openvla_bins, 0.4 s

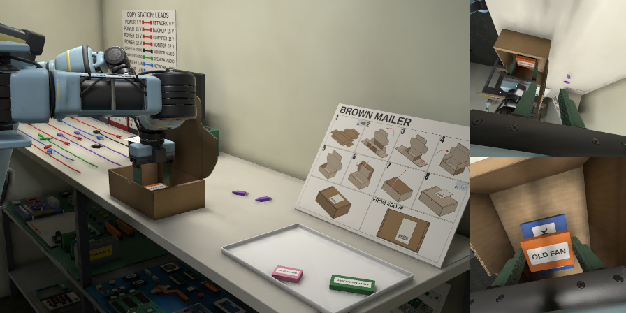R -219 81 1426, -2 97 25, 79 -14 60, 75. L -273 -125 1580, 44 83 -34, 78 -17 60, 37. Base. Camera 495, 1 -96 -26

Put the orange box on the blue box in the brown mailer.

128 135 130 127 128 128 204 128 128 128 128 128 128 86 128 128 128
